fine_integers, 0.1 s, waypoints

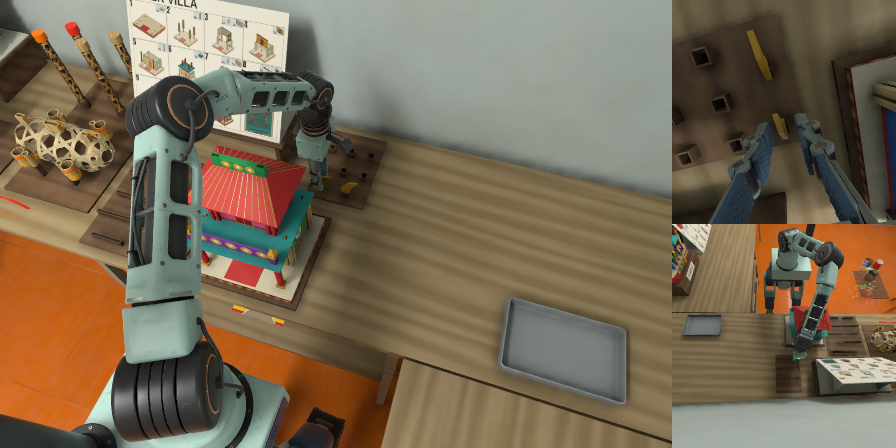R 631 34 841, -1 0 -100, -100 0 1, 28. Base. Camera -15 -245 1745, 50 19 -85, 31 -95 -3
63095,3420,84109,22117,-22218,-63,2805,0,0,0

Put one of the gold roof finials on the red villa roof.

63095,3420,83209,22135,-22256,1,2805,-39,7,-2
